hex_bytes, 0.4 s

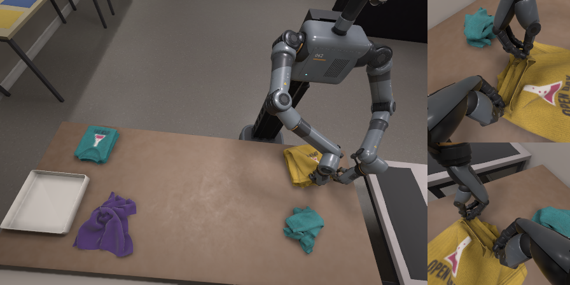R 626 986 392, -1 82 58, 43 52 -74, 0, tips 16 47 120, 24 53 123, 6 58 125, -13 51 121. L 765 1023 414, -3 81 59, 41 -53 74, 0, tips 16 -44 122, 24 -57 125, 6 -56 125, -13 -49 121. Base. Camera 1085, 6 87 49, 100 -7 0

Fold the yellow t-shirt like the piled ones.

6787D07B17D685788AFFF80080080080080080080080080080080080090B6A27797C87998A0FFF800800800800800800800800800800800800800800800
